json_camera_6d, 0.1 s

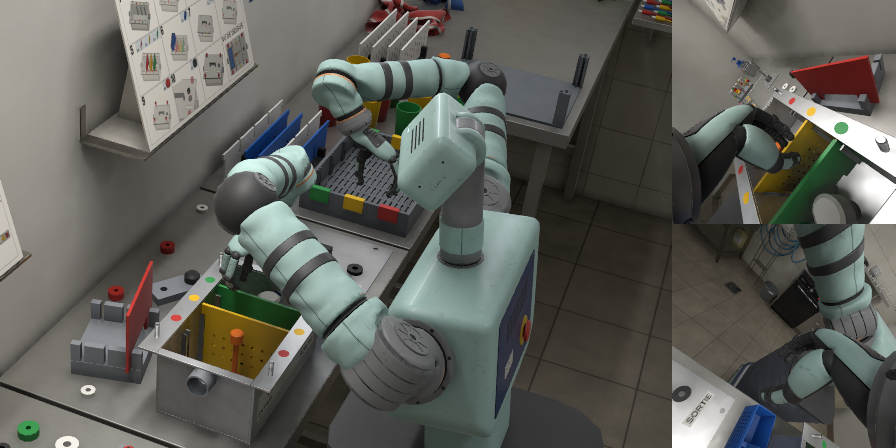R 73 -71 2039, -11 84 52, 89 31 -32, 48, tips 13 9 105, 20 70 106, 6 70 106. L -164 93 1881, -14 85 52, 54 -37 75, 16, tips 13 -25 104, 20 -54 105, 6 -54 105. Base. Camera 1256, 11 -84 -53
{"right": {"position": [0.073, -0.071, 2.039], "rotation": [0.435, -0.434, 0.789, 0.894, 0.314, -0.321], "gripper": 0.048, "thumb": [0.013, 0.009, 0.105], "index": [0.020, 0.070, 0.106], "middle": [0.006, 0.070, 0.106]}, "left": {"position": [-0.164, 0.093, 1.881], "rotation": [-0.828, -0.384, 0.408, 0.543, -0.371, 0.754], "gripper": 0.016, "thumb": [0.013, -0.025, 0.104], "index": [0.020, -0.054, 0.105], "middle": [0.006, -0.054, 0.105]}, "base": [0.000, 0.000, 0.000]}

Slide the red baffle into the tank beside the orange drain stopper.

{"right": {"position": [0.072, -0.071, 2.039], "rotation": [0.435, -0.435, 0.788, 0.894, 0.313, -0.321], "gripper": 0.049, "thumb": [0.013, 0.008, 0.105], "index": [0.020, 0.069, 0.106], "middle": [0.006, 0.070, 0.106]}, "left": {"position": [-0.204, 0.085, 1.869], "rotation": [-0.649, -0.476, 0.593, 0.748, -0.256, 0.613], "gripper": 0.017, "thumb": [0.013, -0.025, 0.104], "index": [0.020, -0.054, 0.105], "middle": [0.006, -0.054, 0.105]}, "base": [0.000, 0.000, 0.000]}
